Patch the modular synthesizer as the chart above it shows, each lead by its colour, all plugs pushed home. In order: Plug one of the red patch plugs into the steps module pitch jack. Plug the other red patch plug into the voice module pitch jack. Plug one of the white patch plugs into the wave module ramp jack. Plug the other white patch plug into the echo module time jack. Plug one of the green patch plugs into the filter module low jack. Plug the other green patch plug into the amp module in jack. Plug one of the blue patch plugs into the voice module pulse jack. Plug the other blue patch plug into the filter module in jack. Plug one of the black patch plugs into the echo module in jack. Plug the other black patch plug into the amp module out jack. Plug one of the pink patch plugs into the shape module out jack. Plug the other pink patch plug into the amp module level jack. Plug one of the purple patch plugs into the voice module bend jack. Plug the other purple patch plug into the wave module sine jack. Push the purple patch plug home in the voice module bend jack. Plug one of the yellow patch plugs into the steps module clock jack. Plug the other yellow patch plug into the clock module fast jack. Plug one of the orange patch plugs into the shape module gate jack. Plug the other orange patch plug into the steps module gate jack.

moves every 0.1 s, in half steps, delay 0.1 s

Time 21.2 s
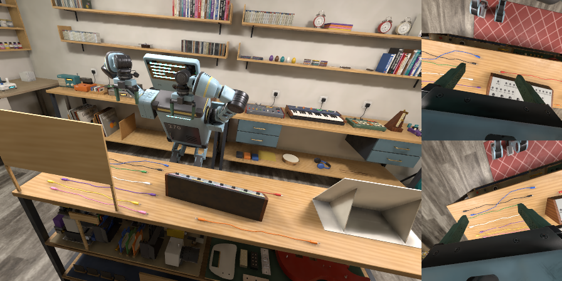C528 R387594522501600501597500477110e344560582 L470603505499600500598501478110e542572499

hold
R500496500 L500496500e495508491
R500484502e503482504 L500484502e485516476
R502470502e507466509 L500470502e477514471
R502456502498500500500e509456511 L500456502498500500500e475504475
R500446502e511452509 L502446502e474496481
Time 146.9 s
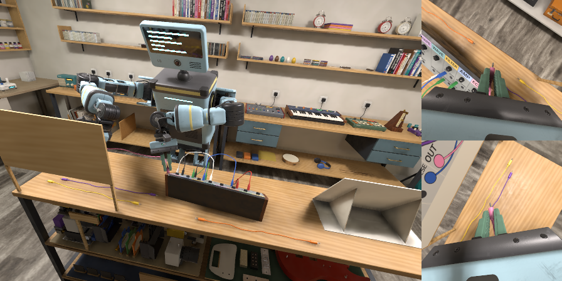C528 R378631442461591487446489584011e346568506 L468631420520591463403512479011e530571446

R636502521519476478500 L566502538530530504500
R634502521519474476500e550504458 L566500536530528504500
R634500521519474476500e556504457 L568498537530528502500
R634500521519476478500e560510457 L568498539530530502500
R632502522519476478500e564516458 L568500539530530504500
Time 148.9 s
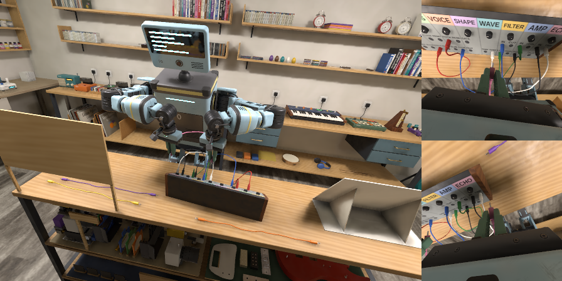C528 R470631454505598517407499535011e396576474 L521630446505598517407499536011e588577469

L506500501500500502500 B492521547
L498500502 B494514533
hold
hold
hold
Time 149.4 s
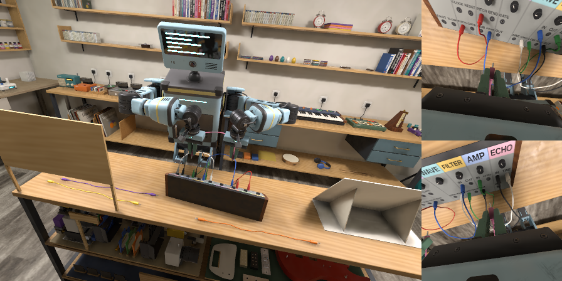C528 R487631456503599517403498526011e411576468 L539630453502599517404498527011e603577483

hold
hold
hold
hold
hold
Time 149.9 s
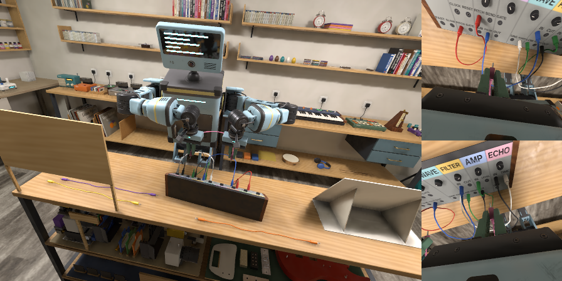C528 R487631456503599517403498526011e411576468 L538630453503599517404498527011e603577482

hold
hold
L500536496
R502500500 L499572490
R502502498 L498596486
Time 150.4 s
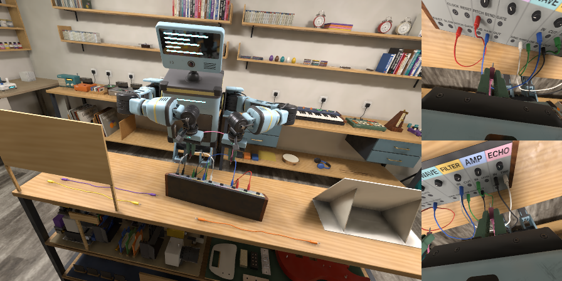C528 R487631456503599517403499526011e411576468 L538638452503598517404498527011e602581482

L496596481500498500500e490534487
L495578479
R500500500 L493554477
L496528483
hold
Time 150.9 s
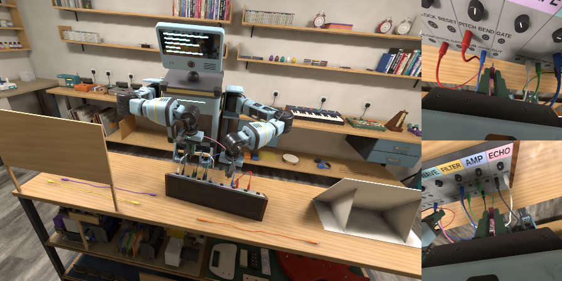C528 R487631455503599517403499526011e411576468 L537656447503598518404498526011e599588478

hold
hold
hold
L495510491
L490520485498500498500
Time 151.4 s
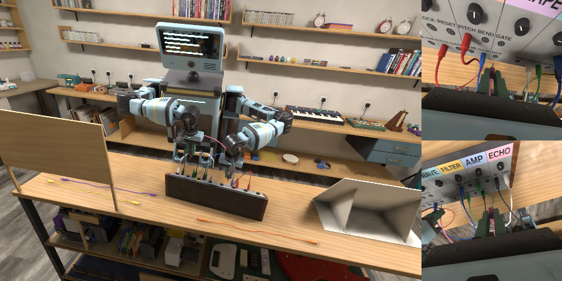C528 R487631455503599517403498526011e411576468 L537657446503598517403498526011e598588477

L490526483
L494526481498500500500
L496524483
L496524483498500502500
L496522485
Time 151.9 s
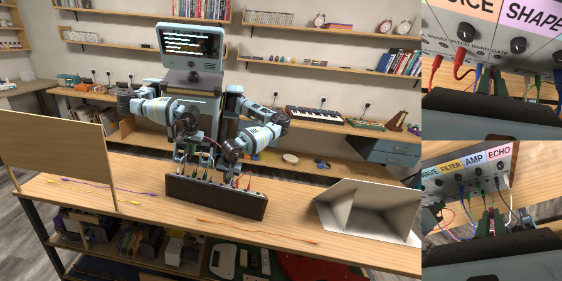C528 R487631456503599517403499526011e411576468 L535662443504598517403499526011e595591475

hold
hold
R500500496
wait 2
L499506496
L500500500498500502510
L500498500500500502508
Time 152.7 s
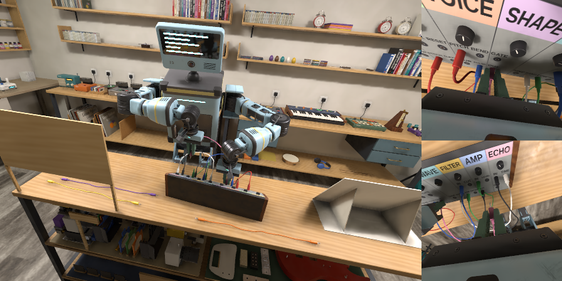C528 R487631456503599517403499526011e411576468 L535662442504598517403499526011e595591475

hold
hold
L500494502498500500500
R500502500 L501466506
R500504502 L502428512e513464510
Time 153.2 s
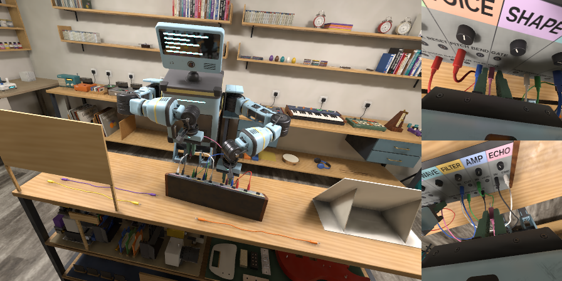C528 R487631455503599517403499526011e411576468 L535661443503599517403499526019e595591475

R499512506500498500500 L503396510e511450509
R499526508 L501382504e505448507
R499558496 L499400494e496458500
R494582481 L496432487e491472495
R493578473 L496464487
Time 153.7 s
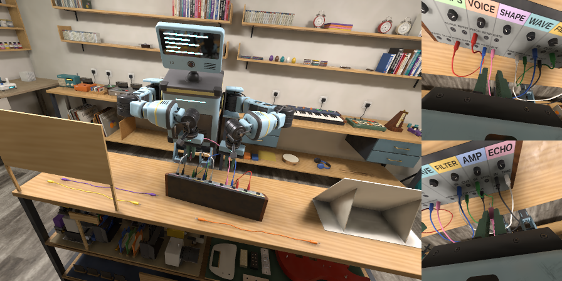C528 R487638456503599517403498525011e411579468 L536636444503599516403499526019e597579477

R493554473 L499486494
R496528483
hold
hold
R500500500
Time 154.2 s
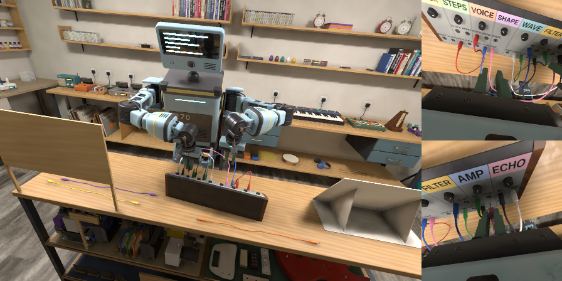C528 R486650451503599517403499525011e412587468 L535631442503599516403499526019e596577476

hold
hold
hold
hold
hold
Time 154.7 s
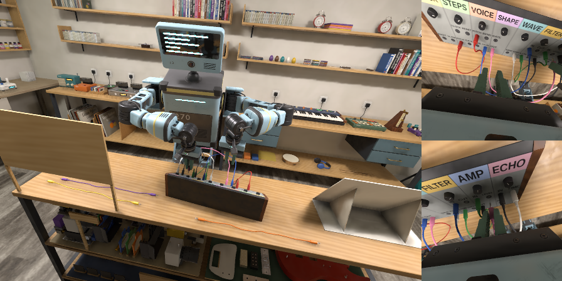C528 R486650451503599517403499525011e412586468 L535631442503599516403499526019e596577476

hold
R497510492
R496520483500502498500
R496526481
R494526481
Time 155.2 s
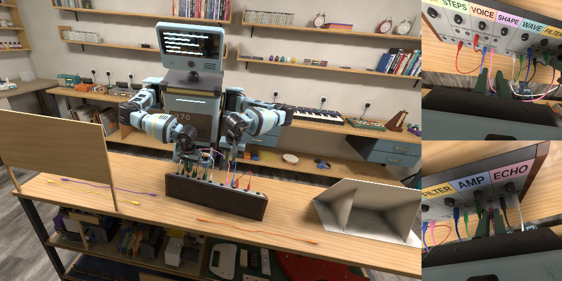C528 R485654448504598517403499526011e412589468 L535631442503599516403499526019e596577476

R496524483498500502500
R496524483
R496522483
hold
R497516490
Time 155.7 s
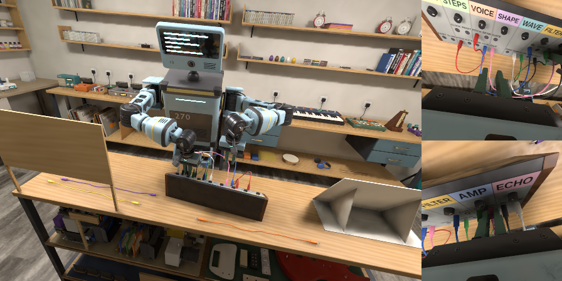C528 R485656447503598518403499526011e413591468 L535631443503599516403499526019e596577476

hold
hold
R499508494
R500500498498500500510e496490500
R500500500498500500508
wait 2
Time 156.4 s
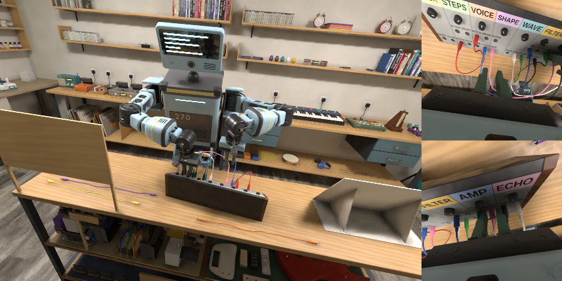C528 R485656447504598518403499526019e412590467 L535631442503599517403499526019e596578476

R500494502
R501472506
R503444510
R503418510
R503406508e498448504
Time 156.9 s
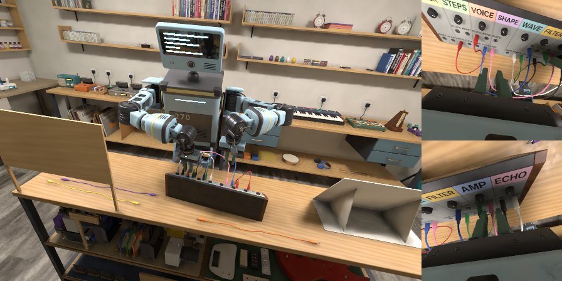C528 R485647448503599516403499526019e411584467 L535631442503599516403499526019e596577476

R501416504e500452504 L500500500
R500440502e502466502
R500472502
hold
R500500500
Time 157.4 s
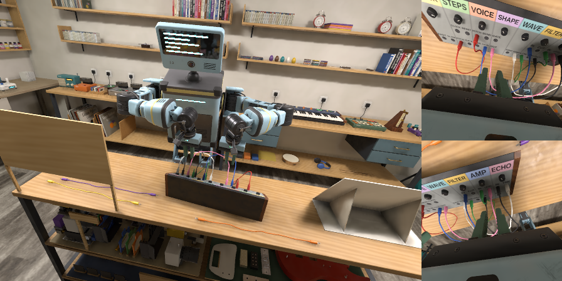C528 R485631449503599517403499526019e411576468 L535631442503599516403499526019e596577476

hold
B500500499
B500498491
B501495475
R498500500 B501491458
B501488445
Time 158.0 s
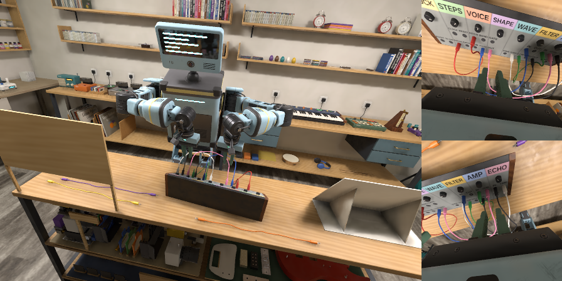C528 R479631449504599516405499530019e403576473 L529631440504599516405499531019e588577468

B500486437
B500486434
B501487438
B501489446
B501492458
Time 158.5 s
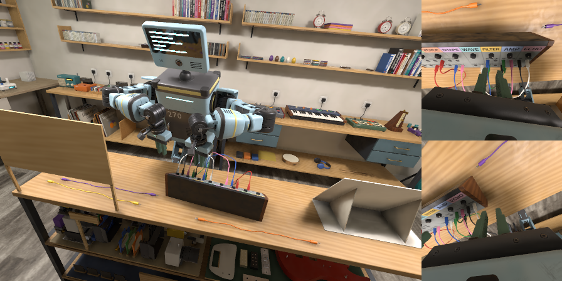C528 R450631453508599515413499550019e383576490 L496631433508599515413499550019e564577450

B500495474
hold
hold
hold
hold
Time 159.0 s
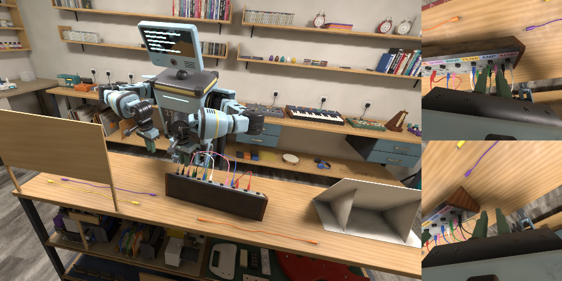C528 R439631456509599514418499557019e376576499 L483631432509599514418499557019e552577443

hold
hold
hold
hold
R498500498497506506500 L500500498492488497500
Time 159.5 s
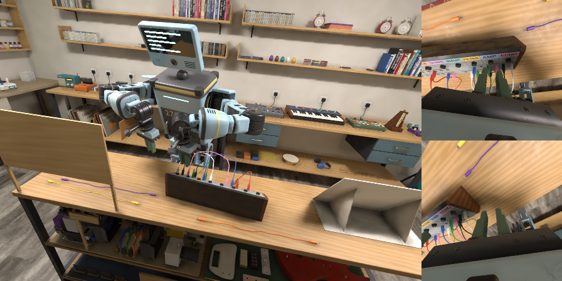C528 R439631455509599515418499557019e376576498 L484631432509599514418499557019e553577443

R496500498494514513500 L500500496485474494500
R496500500492520519500 L500500496481462492500
R490502499489524521515 L500500496477456489515
R476502497489526521500 L497502496473454487500
R454502494489526523500 L489504495473454487500
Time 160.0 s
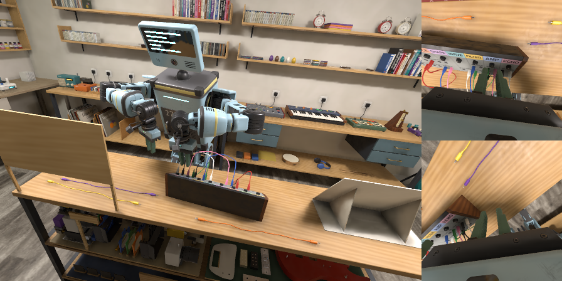C528 R438631455498600508427493568029e378573498 L484631431512599503406511534025e552576443

R420506492489524523500e474478517 L474506495475454489500e453484488
R390508490491524521500e452482526 L462506495477456489500
R372508490492522519500e441488533 L454506496477460489500
R366510491492520517500e439496535 L452510496479464491500
R366508489492520517500e443496537 L450510496481464492500
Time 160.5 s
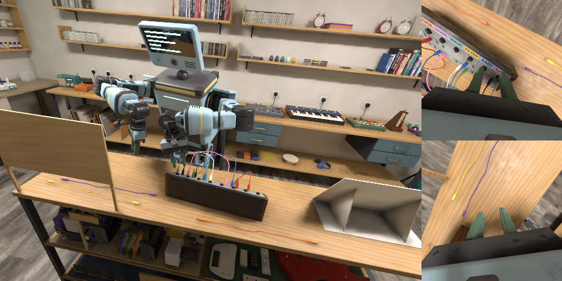C528 R411633453477597501448487585034e365568506 L475633430527596487404525485034e534572440

R366510491492518517500e449502534 L454512496481464492500
R366508489492518519500e453498537 L452508498481464492500e421492500
R366510491492520517500e460500533 L452510498481464492500e419480506
R366508491492520517500 L452508498479464491500e418484510
R366508491492518517500 L454508498479466491500e418488514
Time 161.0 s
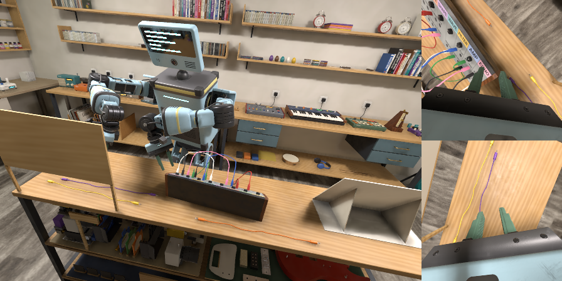C528 R374636451462592500467486593034e353568516 L462636429540590481418526450034e512570441

R366508489492518519500 L454508500481466492500e415486520
R366508491492520519500 L454508498481464492500e417498522
R368516492492522519500 L454516498479462491500e416516524
R376530493492522519500 L456530501479462491500
R402562494491522521500 L468560500477460489500
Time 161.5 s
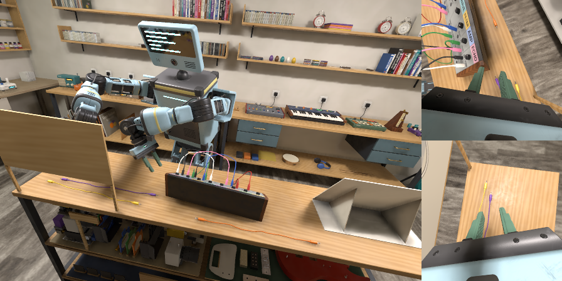C528 R338639449447585502488489599034e348572520 L449639429554582481443519420034e490572447

R434594496489524523500 L480592500475456489500
R468616496489522523500 L492612501475458489500
R490618497491520521500e537574462 L500614502479462491500
R502602500492516515500e539566464 L502598502483470494500
R504574500495512511500 L502572502486478496500
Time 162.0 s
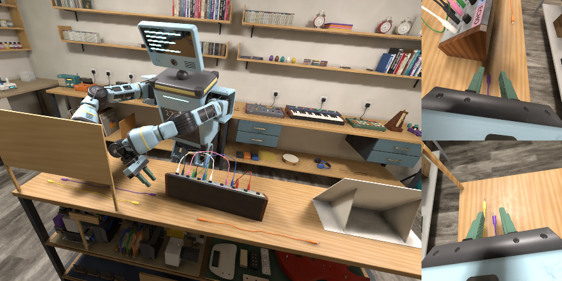C528 R325663449433574508508496600034e352588513 L445662429567573487476506403034e476591453

R502538500495508505500 L500536502492488499500
R502516502
L500500498
hold
hold
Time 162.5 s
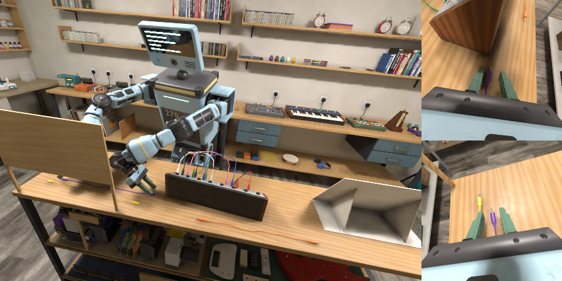C528 R325673449430571510514500599034e357595510 L446672429570571490486500401034e473600458

hold
hold
R502514498502498502484 L500512502500500500484
R504528497 L500526504
R504534499 L498532504500500498500
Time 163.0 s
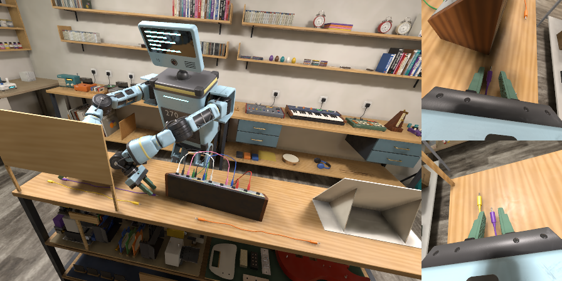C528 R325675449430570510513500599021e357596510 L446674430570571490486500401026e472601458

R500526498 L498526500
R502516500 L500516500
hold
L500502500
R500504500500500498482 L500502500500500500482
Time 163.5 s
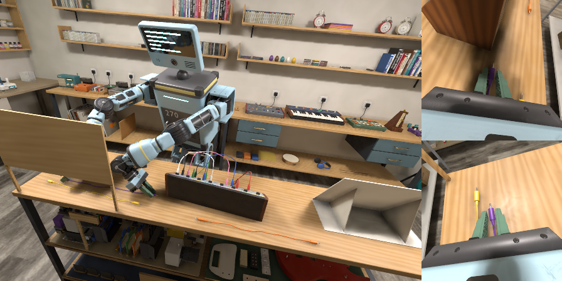C528 R326679448429570510513500599018e360600509 L446679430570570490486500401018e471605461

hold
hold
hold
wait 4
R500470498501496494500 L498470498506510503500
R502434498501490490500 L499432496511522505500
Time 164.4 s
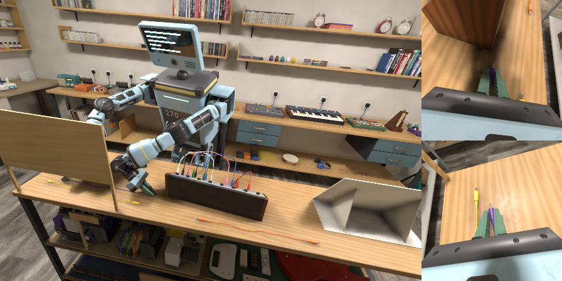C528 R326679449430570510513499599011e360600509 L446679430571570490486500401011e470606461

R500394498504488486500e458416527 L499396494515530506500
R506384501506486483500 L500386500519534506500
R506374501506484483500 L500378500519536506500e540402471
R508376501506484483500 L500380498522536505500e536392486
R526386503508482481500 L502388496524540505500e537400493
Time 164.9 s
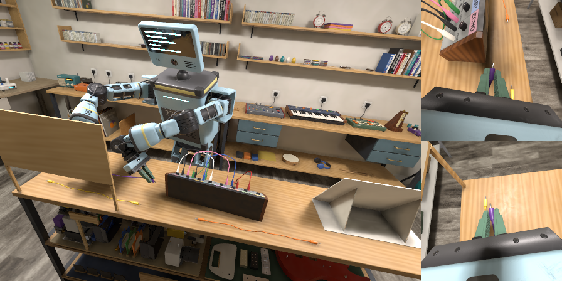C528 R327653448438579505501495600011e349581517 L445653429562576482459512410011e481583450

R554404507508482481500 L509404493523542507500e548422490
R590436509506482481500 L517438490523542507500e554454485
R614468510506482481500 L524470485523540507500e557474483
R627490514508484483500 L524492483523538507500e557486483
R629498514508484483500 L524498483521536507500
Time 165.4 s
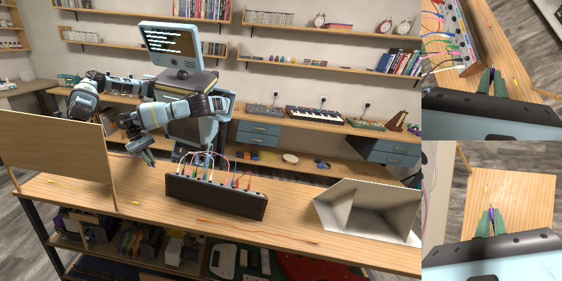C528 R345631450453588501483490598011e347567522 L448631427549584478427526437011e495565447

R631500516506484483500 L526500485519536506500
R633500516506486483500e527492475 L526500487519536508500
R633500516506486483500e534492470 L528502487519536508500
R631500514506484483500e536496468 L528502487519536506500
R631502516506484481500e536504466 L526502487521536507500
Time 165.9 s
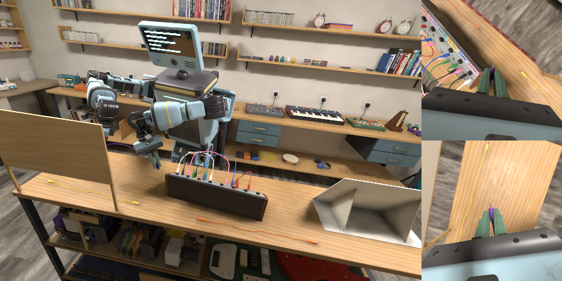C528 R380631454467595500467489594011e354565516 L455631423535591480409529471011e510564442

R631502516508486481500e543506463 L526500487521536507500
R629498516508486483500e549504462 L528500487519538506500
R629496516506484483500e553504462 L528498487519538506500
R631500518506484483500e557508463 L528500489521536507500
R627498516506484483500 L526500489519536506500
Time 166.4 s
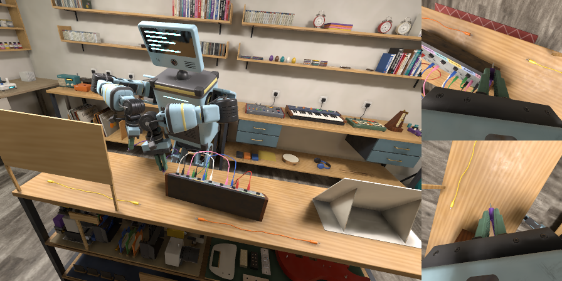C528 R419630458485599503450490586011e369567504 L463631419523597489404524513011e526567440

R605498513504486484500 L521500491517532506500
R577500510504488486500 L515502494515528506500
R542500505504488486500 L506500499515528506500
R514500502506488485500 L500498502515530506500
R504500502506486483500 L498500504519536506500e502508498
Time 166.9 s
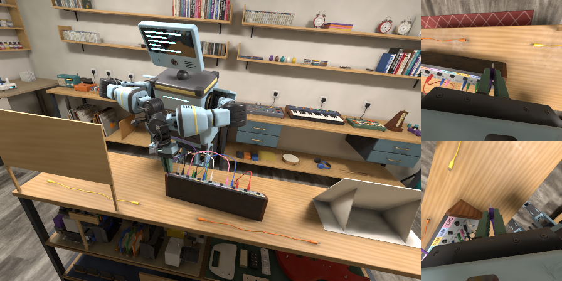C528 R441630461496600505440493579011e377569499 L467631418516599498410515541011e531569440

R502500502506484481500 L498500504521540507500
R504500502506484483500 L500500504519536506500
R502500500505488489500 L500500504515526506500
R502500500503494494500 L500500502508514503500
R500500500500498498500
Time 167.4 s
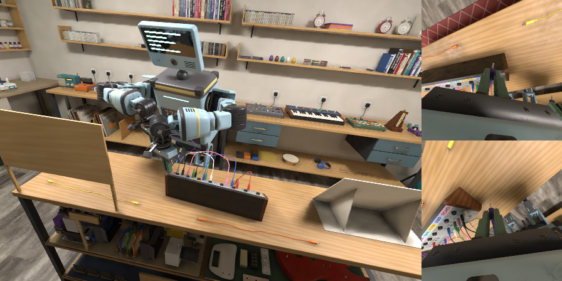C528 R442630461511599512429499570011e373575500 L467631419511599511428500569011e532572440

hold
hold
hold
B500500501
B500503508
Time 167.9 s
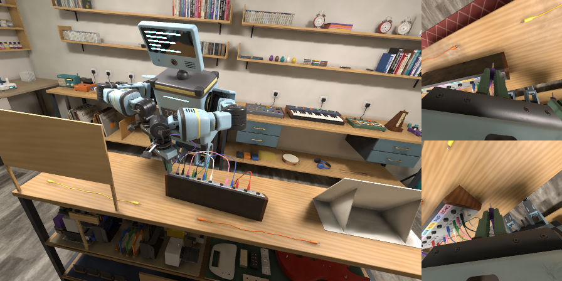C528 R442630461511599512429500570011e373575500 L467631419511599511428500570011e532572440

B499509521
B498515535
B497520548
B496525559
B495528567
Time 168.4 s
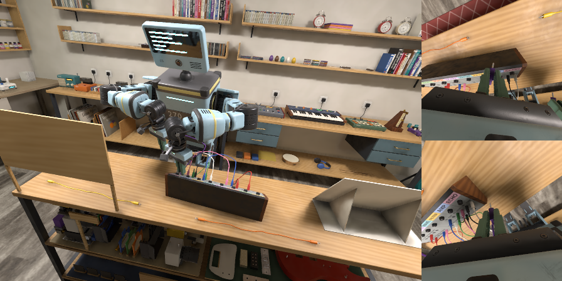C528 R460630456510599513421500561011e390575484 L490631417510599513421500561011e557572448

L502500500502502500500 B495529572
B495529573
L498500502500500500500 B495529571
B496527565
B496523557
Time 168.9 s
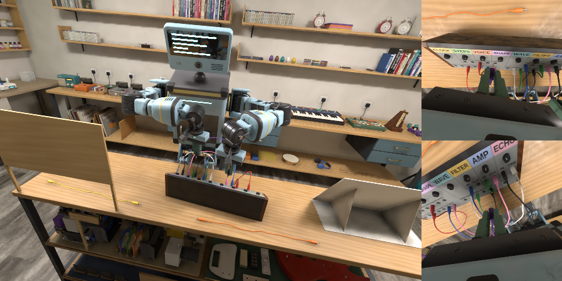C528 R503630454506599515407499538011e428575462 L543631425506599515407500538011e598572471

B497518546
L496498500500500498500 B498513533
B499507518
hold
hold
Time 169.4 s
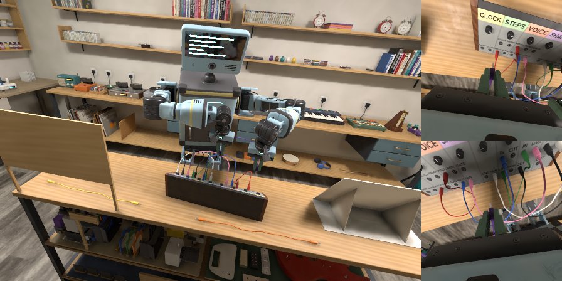C528 R524630458503599516403499525011e444575457 L567631433504599516403500525011e612572483

L498500500
hold
hold
hold
hold
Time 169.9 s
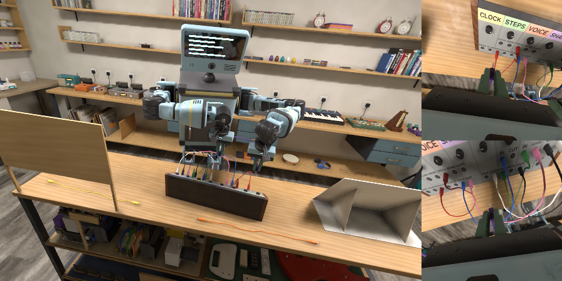C528 R523630457504599516403500525011e444575457 L566631433504599516403500526011e612572483

hold
R500524498
R501552494 L502500502
R499576490 L504500502
R499586488 L504500502
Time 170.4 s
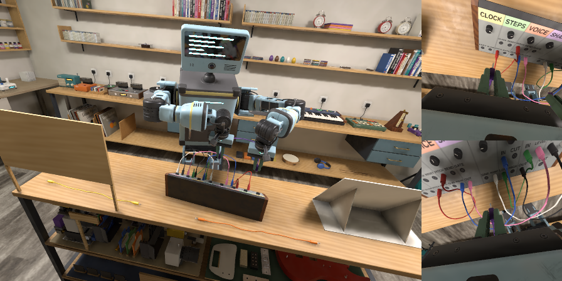C528 R523637457504599516403500525011e444581456 L566631433504599516403500526011e612572483

R498582486e504540499 L502500502
R498566486500498500500e504530500 L502500502502498500500
R496548481e502524500
R495536479e500520500 L500500500500500500500
R496520485e500512500
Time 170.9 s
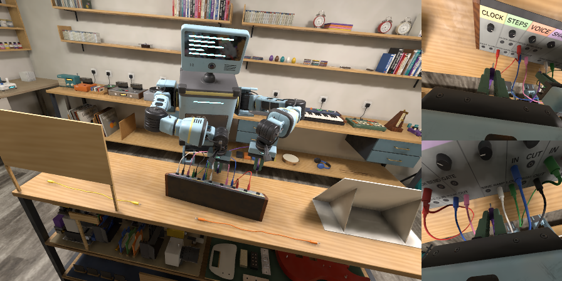C528 R522655452504599516403500524011e445590456 L567631434504598517403500525011e613573484

Re500502500
R500500500
hold
hold
hold
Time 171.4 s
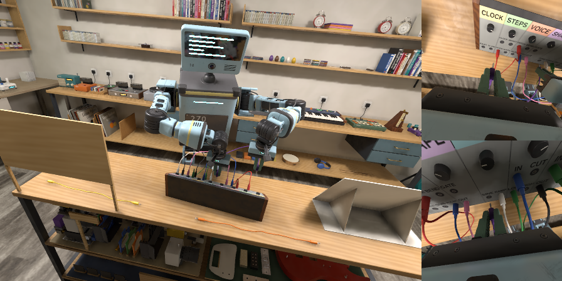C528 R522657451504599516403500524011e445590456 L567631434504599516403500525011e613572484

R499510492500502500500
R496520483
R495524479
R494524481
R496524483
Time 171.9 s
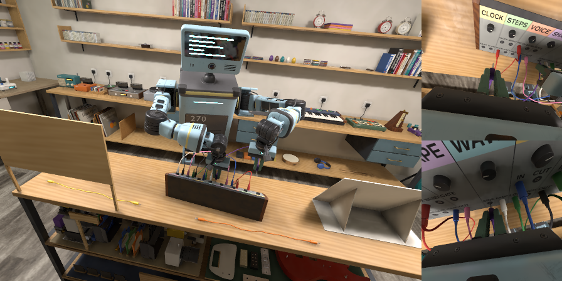C528 R521661448504599516403500525011e445593456 L567631434504599516403500525011e613572484

R496524483
R496520485
hold
hold
hold
